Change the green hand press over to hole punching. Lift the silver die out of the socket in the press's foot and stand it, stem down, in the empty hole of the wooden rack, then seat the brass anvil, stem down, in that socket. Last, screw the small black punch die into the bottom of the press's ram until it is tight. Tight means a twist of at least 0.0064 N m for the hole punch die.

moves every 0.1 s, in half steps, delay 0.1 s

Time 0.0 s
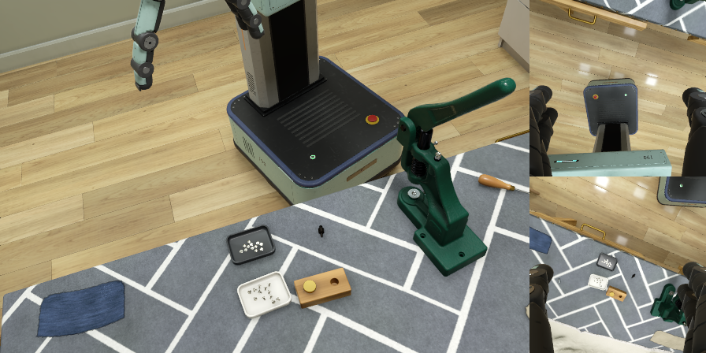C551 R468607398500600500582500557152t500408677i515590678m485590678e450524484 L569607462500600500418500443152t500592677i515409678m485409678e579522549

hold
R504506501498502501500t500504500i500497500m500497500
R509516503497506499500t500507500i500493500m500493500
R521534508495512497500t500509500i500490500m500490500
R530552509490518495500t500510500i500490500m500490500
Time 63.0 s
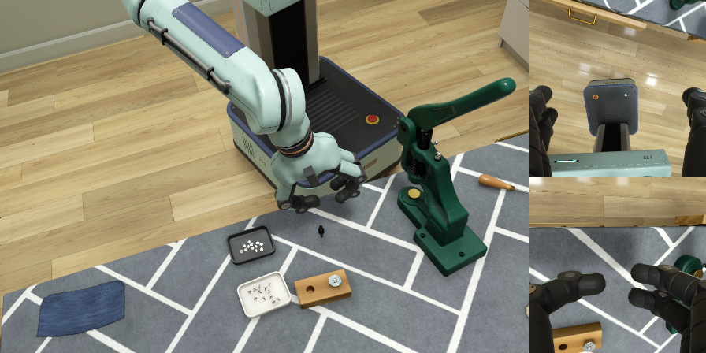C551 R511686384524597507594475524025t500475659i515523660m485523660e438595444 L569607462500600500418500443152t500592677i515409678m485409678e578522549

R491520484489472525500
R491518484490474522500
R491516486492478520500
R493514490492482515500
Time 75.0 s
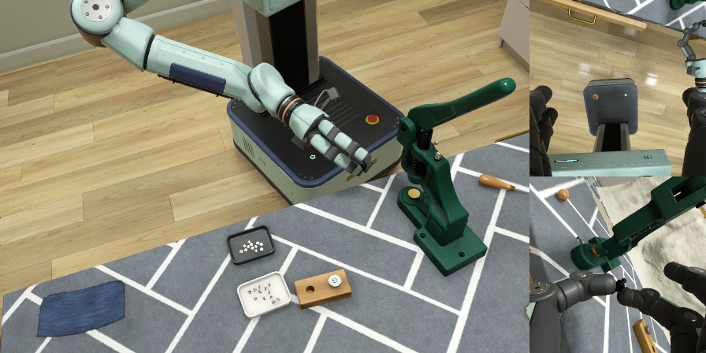C551 R531683400568514427464420452028t500486659i515564673m485510660e406637470 L569607462500600500418500443152t500592677i515409678m485409678e578522549

R517506513504526473500
R518506515504526473500
R522506510503524476500
R528504502502520480500e555576520
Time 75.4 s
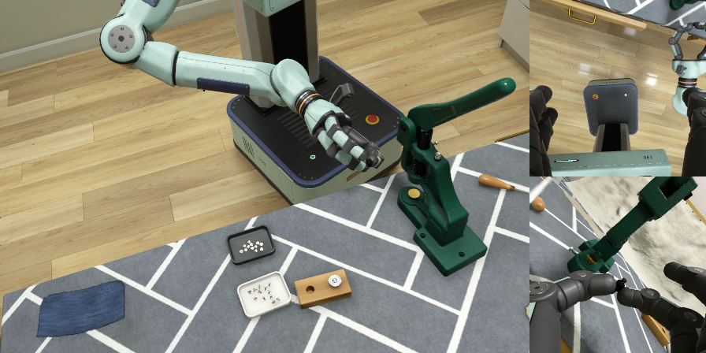C551 R535684403552504415439432459028t500486659i515564673m485510660e415664479 L569607462500600500418500443152t500592677i515409678m485409678e578522549

R537504490501514485500e557542488
R546504481501508491500e559514462
R551502475501504496500e557494450
R548500474e550490454
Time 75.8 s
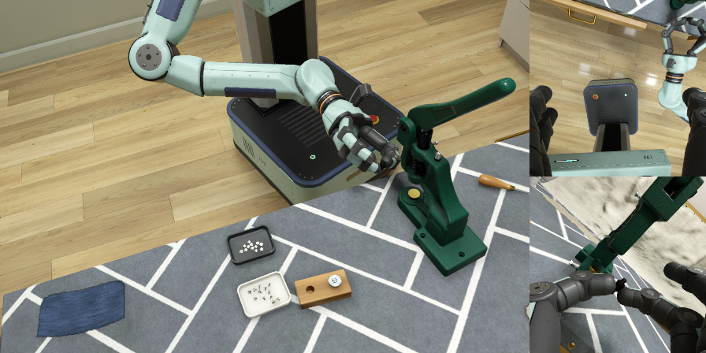C551 R542685400545500411429439465028t500486659i515564673m485510660e424669476 L569607462500600500418500443152t500592677i515409678m485409678e578522549

R537500478e539494471
R525500486e524500484
R512500492
hold
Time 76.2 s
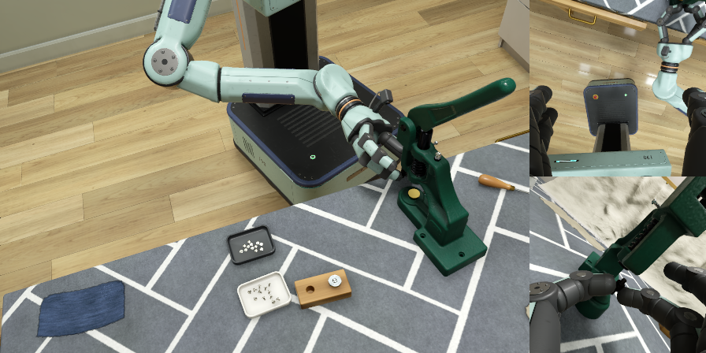C551 R550685396544500410429439465028t500486659i515564673m485510660e432668469 L569607462500600500418500443152t500592677i515409678m485409678e578522549

R500498500
hold
hold
R503500497
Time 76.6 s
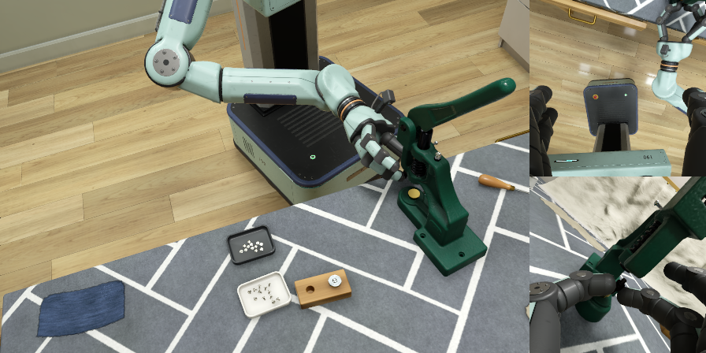C551 R550685396544500410429439465028t500486659i515564673m485510660e433668469 L569607462500600500418500443152t500592677i515409678m485409678e578522549

R504500492
R508500485503500501500
R510498480
R512498477503500501500
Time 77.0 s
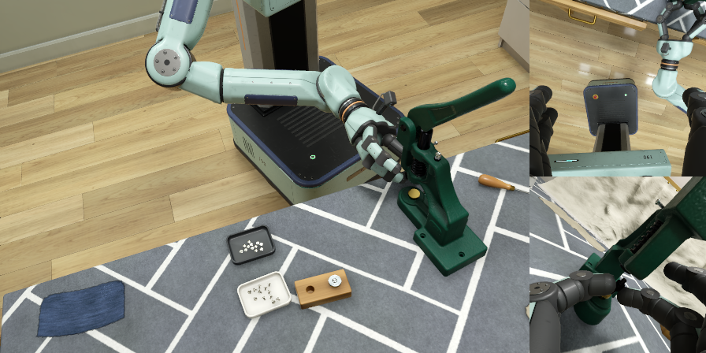C551 R551685394544501410429439465028t500486659i515564673m485510660e434668468 L569607462500600500418500443152t500592677i515409678m485409678e578522549

R512498479503500501500
R509498482503500501500
R507500489
R503500495
